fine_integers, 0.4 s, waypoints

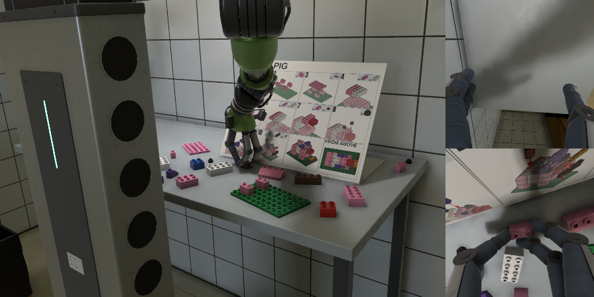R 339 4 760, 0 -2 -100, -21 -98 2, 15, tips 0 -19 144, 12 24 146, -12 1 143. L 443 593 942, 0 0 -100, -100 0 0, 126, tips 0 75 145, 12 -74 147, -12 -74 147. Base. Camera -496 -613 1138, 74 60 -31, 62 -78 -6
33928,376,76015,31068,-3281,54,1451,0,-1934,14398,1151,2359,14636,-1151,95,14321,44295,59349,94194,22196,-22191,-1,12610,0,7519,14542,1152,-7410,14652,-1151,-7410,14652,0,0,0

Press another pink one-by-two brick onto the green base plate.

33934,334,76464,31065,-3280,55,0,0,-1106,14107,1152,1129,14284,-1151,-140,14198,44260,59385,94137,22207,-22194,1,12610,0,7520,14542,1152,-7410,14652,-1151,-7410,14652,-42,-46,-1
